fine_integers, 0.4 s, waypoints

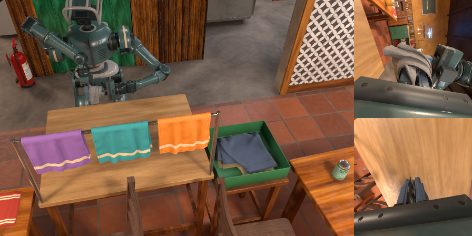R 450 -45 1037, 35 0 -94, -94 0 -35, 12. L 447 -10 1052, 1 -100 0, -34 0 94, 11. Base. Camera 1953 112 2242, -70 17 -69, 22 98 1
44951,-4518,103692,-20214,20322,-3695,1204,44672,-1002,105158,15515,-2642,2821,1099,0,0,0

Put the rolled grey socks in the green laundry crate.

44944,-4304,103727,-20182,20287,-3675,604,44513,-402,105076,15566,-2010,2102,1166,-3,11,0
